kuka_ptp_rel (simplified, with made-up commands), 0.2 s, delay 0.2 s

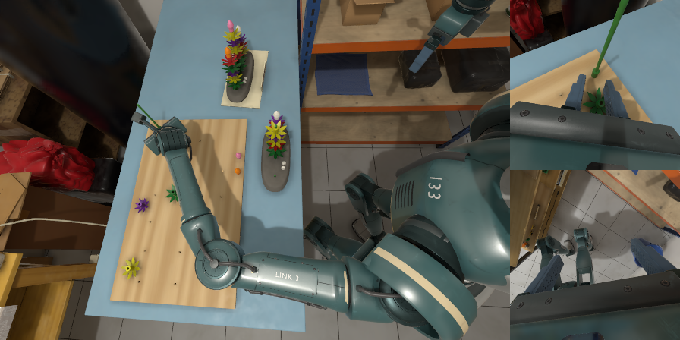R joints -8 121 35 125 -51 91 -133, 307 -282 200, 0 0 -100, 0 -100 0, 110. L joints 86 43 -88 63 -115 43 31, 737 349 66, 76 2 -65, 2 -100 0, 30. Torso joints 231. Base. Camera 234 335 681, 30 -17 -94, -68 -73 -9

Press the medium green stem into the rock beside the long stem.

R: PTP_REL {A1 0.19, A2 -0.08, A3 0.02, A4 0.15, A5 0.04, A6 0.07, A7 0.11}
L: PTP_REL {A1 -1.44, A2 -3.59, A3 0.45, A4 -6.62, A5 2.04, A6 -2.27, A7 -3.66}
